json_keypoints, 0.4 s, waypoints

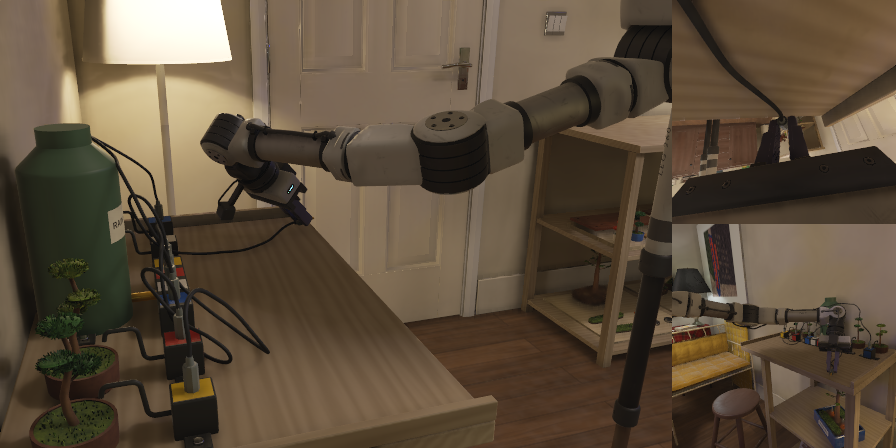R 775 -135 27, -46 -52 -72, 74 -67 1, 12. Base. Camera 669 924 361, 4 -95 -31, -100 -4 0
{"arm": {"points": [829.9, -72.8, 113.6, 762.7, -124.2, 27.0, 786.7, -145.8, 27.2]}, "base": [0.0, 0.0, 0.000]}

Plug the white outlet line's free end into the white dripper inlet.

{"arm": {"points": [833.5, -74.6, 261.6, 803.3, -97.7, 147.3, 817.4, -112.4, 148.4]}, "base": [0.0, 0.1, 0.000]}
